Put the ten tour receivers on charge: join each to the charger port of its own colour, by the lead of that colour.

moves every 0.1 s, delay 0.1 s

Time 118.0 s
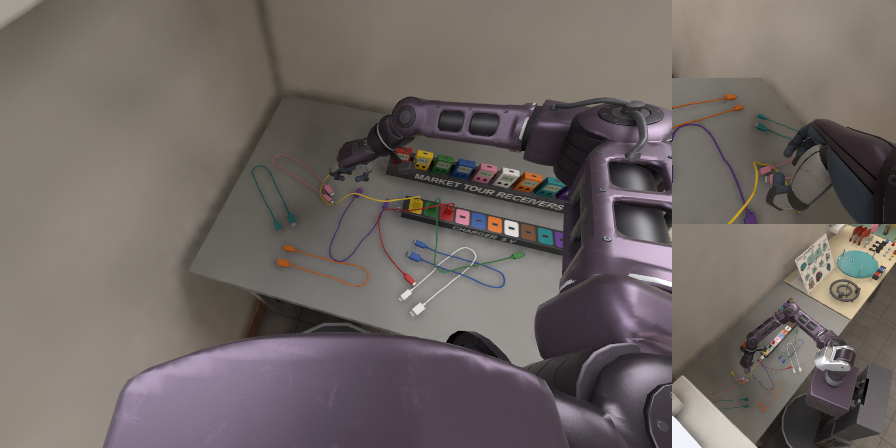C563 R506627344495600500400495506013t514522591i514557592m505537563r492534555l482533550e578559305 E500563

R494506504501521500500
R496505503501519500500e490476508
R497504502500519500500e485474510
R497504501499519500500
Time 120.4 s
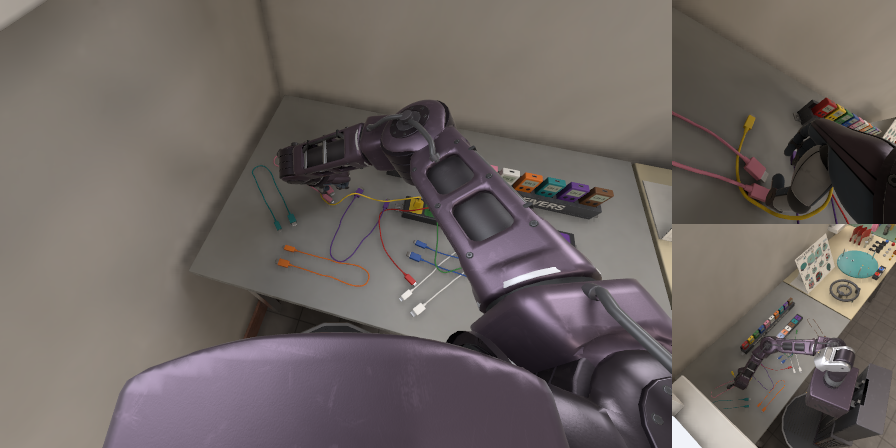C563 R497648355502600502582497558015t514520591i514559592m505537563r492534555l482533550e527567314 E500563

hold
R493508505500497500500
R488516511500495500500e486522491
R489518509500495500500e487524490
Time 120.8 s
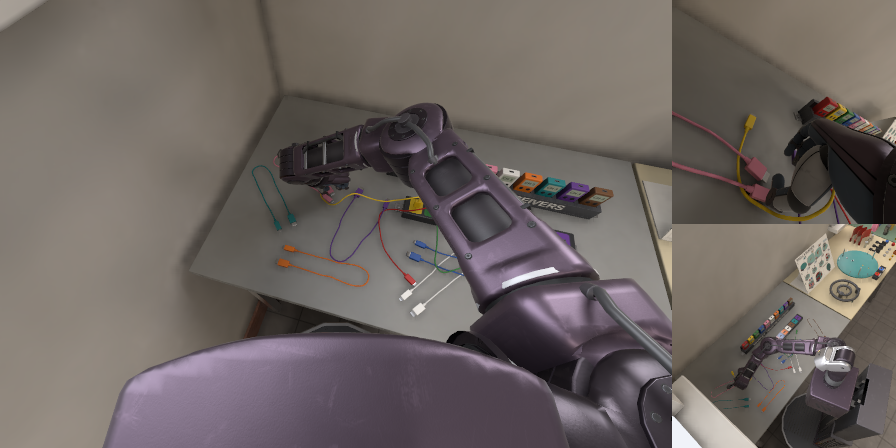C563 R496649356502600502581498559015t514520591i514559592m505537563r492534555l482533550e525568314 E500563

R495514503e494519493
R499511499e498514495
R500510499e498512495
R500506500e498509496
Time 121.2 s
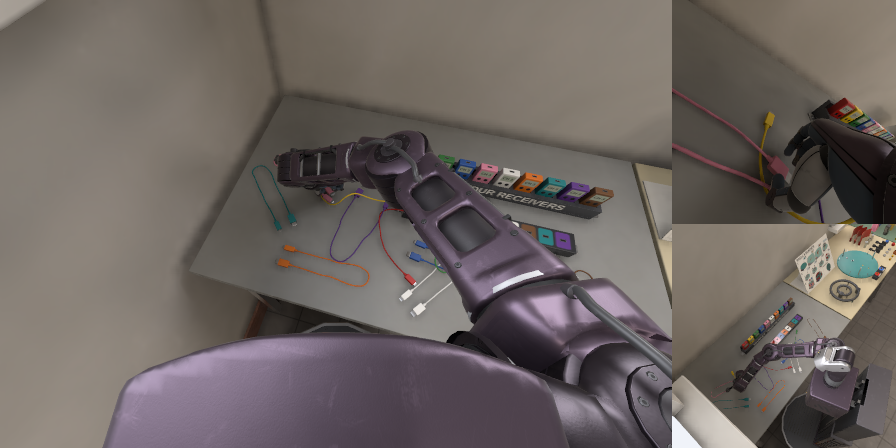C563 R494656358502600501578498562015t514520591i514559592m505537563r492534555l482533550e522577310 E500563

R499504499e499507497
Rt500499500
hold
Rt501498501
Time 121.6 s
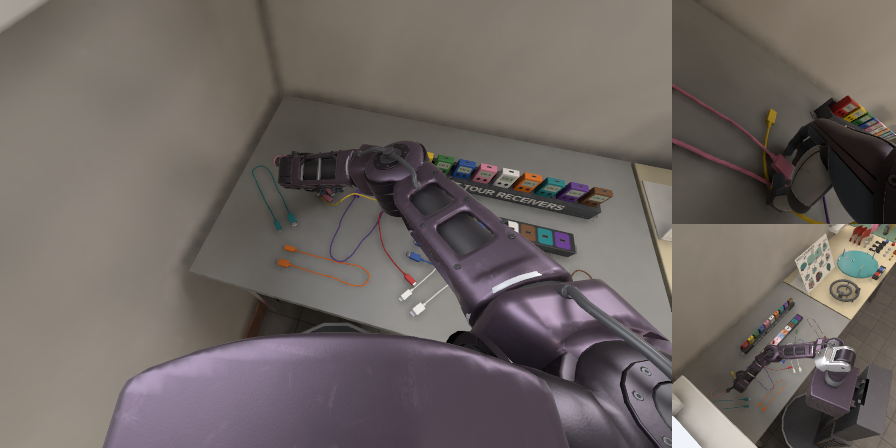C563 R494657358502600502578498562014t514521590i514559592m505537563r492534555l482533550e522578309 E500563

R500502499
Rt501497501
Rt500501501i500496500
Rt500504501i500495500
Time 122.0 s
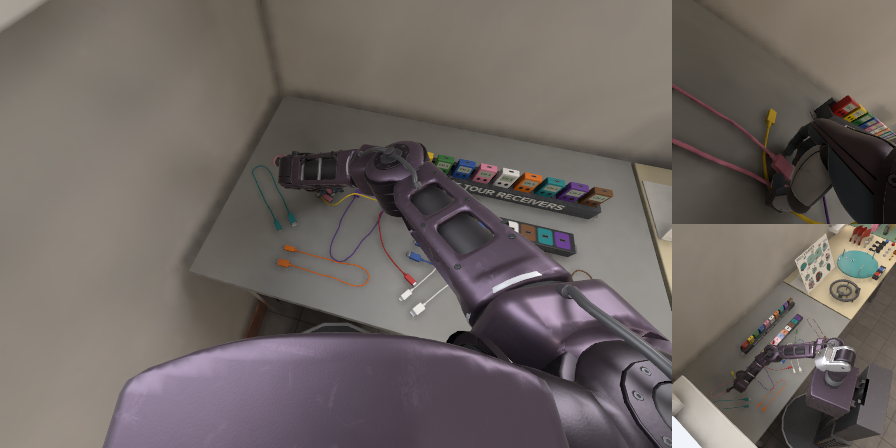C563 R494657358501600502578498562015t514520590i514559592m505537563r492534555l482533550e522578309 E500563

Ri500495500
Ri501494500
Rt500502501i501494500
Ri501494499
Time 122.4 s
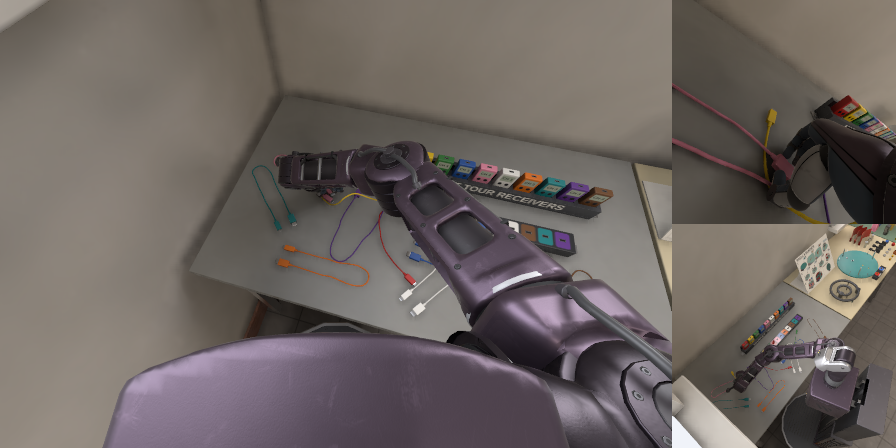C563 R494657358501600502578498562009t514524590i515554592m505537562r492534555l482533550e522578309 E500563

Rt500499500i500498499
Rt500503499i500495498m500500499r500500499
Rt500506498i501493497m500500497r500500498l500500498
Rt501507498i502492496l501500498
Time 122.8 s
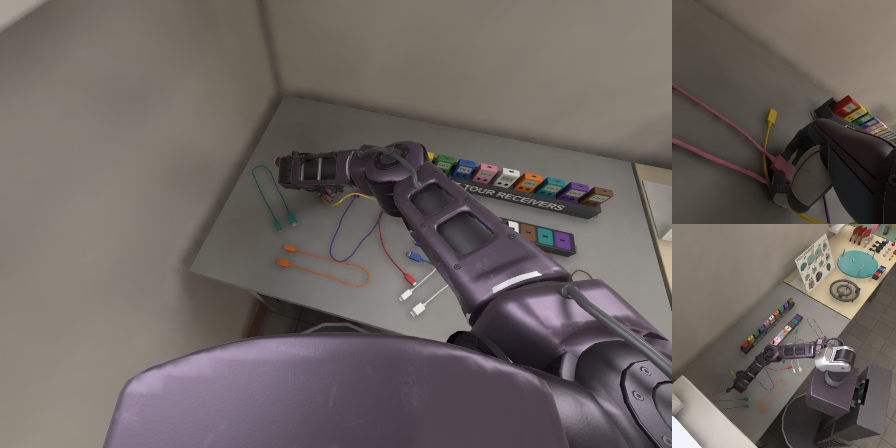C563 R494657358501600502578498562007t514524590i515550592m505537562r492534555l482533550e522578309 E500563

Rt501507498m500500497r500500497
R500498499m500500497l501501498
R500494499r500500498
R500488499t500505498i500493497m500500497r500500498l500500498
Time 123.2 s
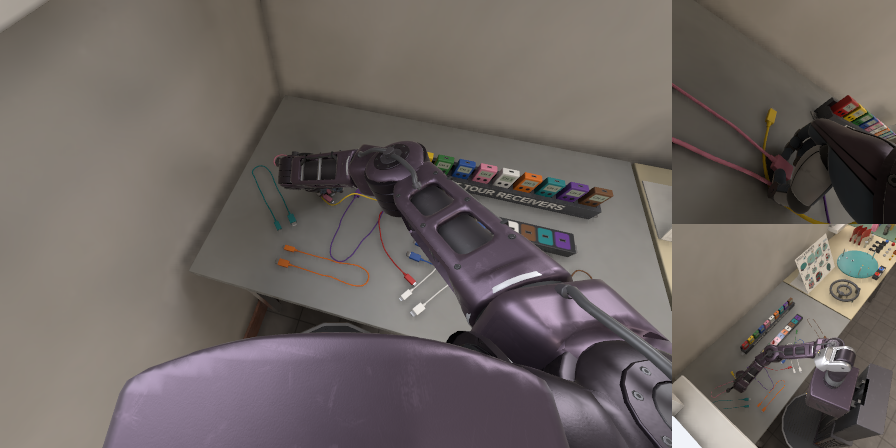C563 R494657358502600502578498562006t515525590i516550592m505537558r492534552l483533547e522578309 E500563

R499481499t500503499i500495498r500500498l500500498e505485508
R499475499i500496498m500500498e504475511
R500472499r500501499l500501499e503469511
R501478499e503476508
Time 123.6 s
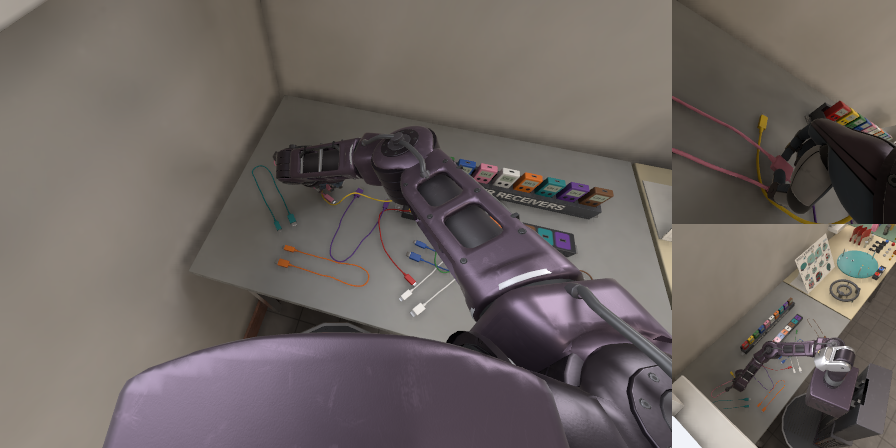C563 R494651358502600502578498562006t515525591i515550592m505537555r492534550l482533545e524572312 E500563

Rm500500501
hold
hold
hold
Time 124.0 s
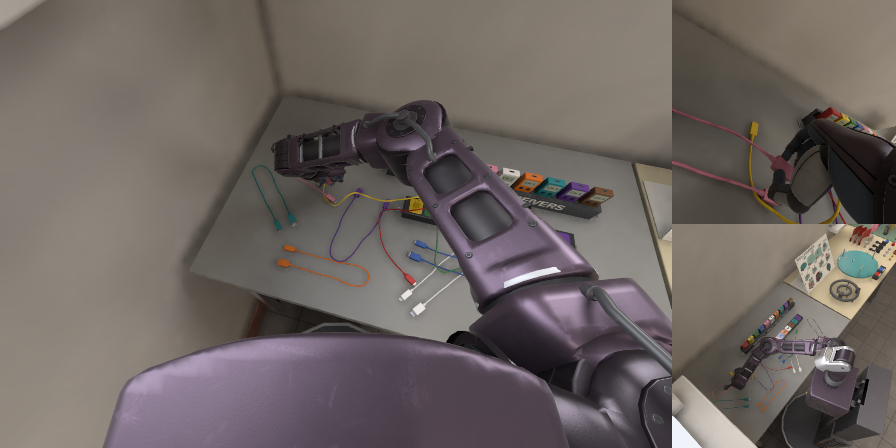C563 R494645358502600502578498562006t515525591i515550592m505537556r492534549l482534545e525566314 E500563

hold
R504488490500494499500t500504498i501495498
R509477481499486498500i501494497m500500499e523469510
R519474470498477497500t500505498r499501499e535455510
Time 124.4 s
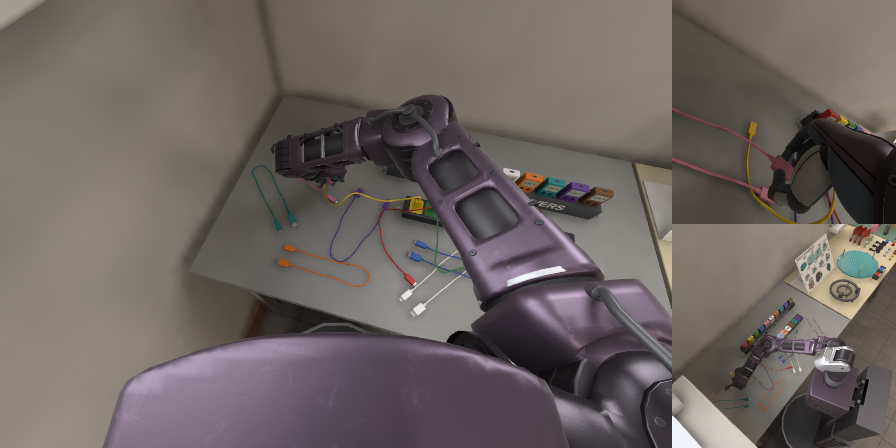C563 R495643356503600502575497566006t515525591i515550592m505537556r492534549l482534545e527565314 E500563

R527477462498471497500t500506497i501493496m500501498l500501499e539457507
R532484458498466496500t500507497i501492496r500501498e544464503
R534491457498464496500t501508496i502491495m500501498l500501499e542473498
R534496459498463495500t501509496i502490495l500500499e540477496
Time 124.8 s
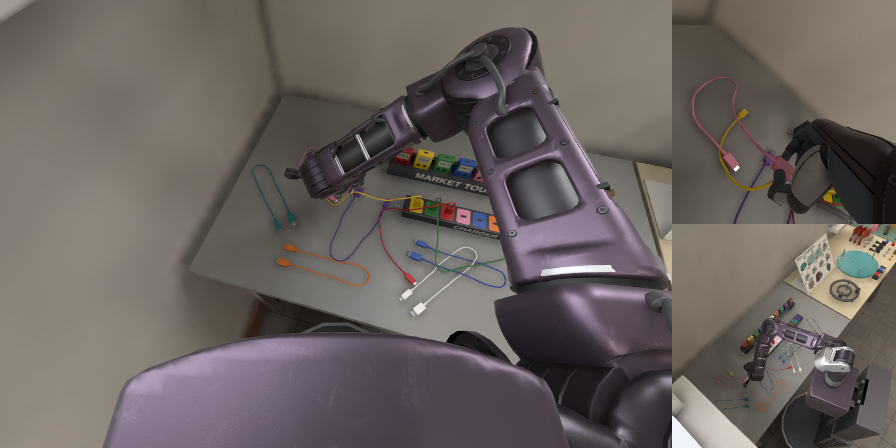C563 R507634340507600502536495593006t515525591i515550592m505538554r492536548l482535544e545546317 E500563

R533499460498463495500t500510495i502489494e541485493
R532500461499462495500t500510495e550497488
R532501462500462495500e562505482
R531499464501462496500e572513471
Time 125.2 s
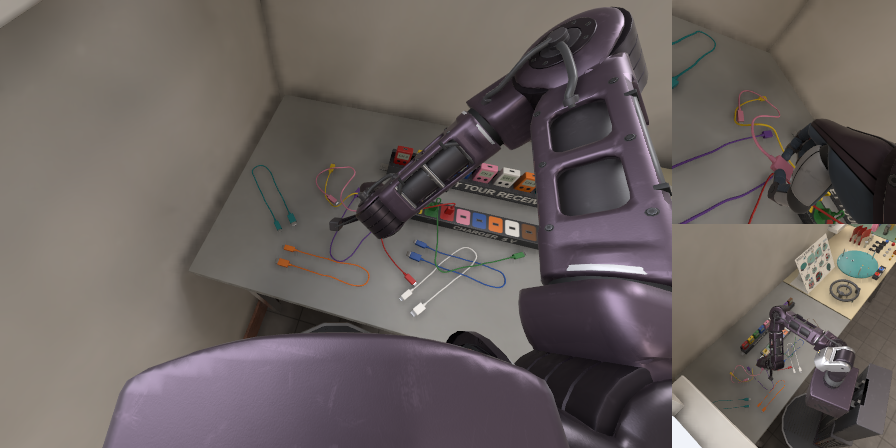C563 R519634327512599505492496600006t515525591i515550592m505538553r492536547l482535543e559542315 E500563

R531499464501462496500e580517458
R533501464502462496500
R536501466503463496500
R540502468503463497500
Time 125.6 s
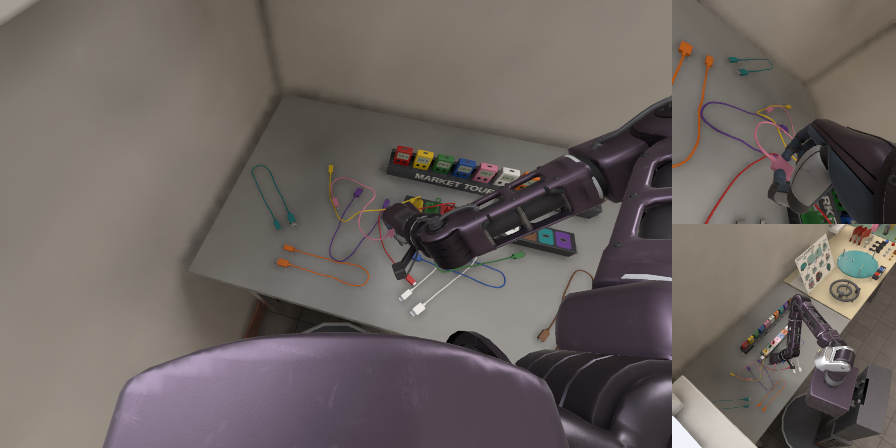C563 R532634313512598513443496582006t515525591i515550592m505538553r492536547l482535543e588548299 E500563

R543503470503464497500
R535502478503472498500
R525501486502481499500
R518501492501487499500t500509496i502490495r499501499
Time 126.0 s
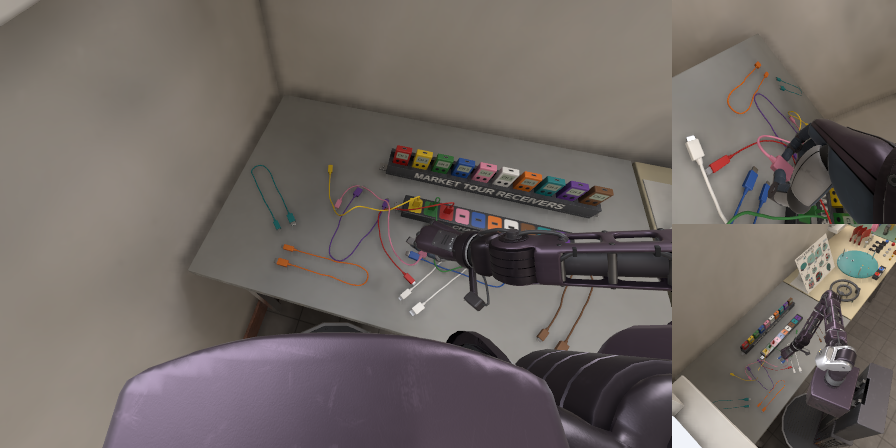C563 R547635303507597522413495549006t515525591i515550592m505538553r492536547l482535543e612551262 E500563

R517502493501489499500t500505498i501493497
R517502493501489499500t500504498i501494497
R519502492501490500500
R520502492501492500500r500500501
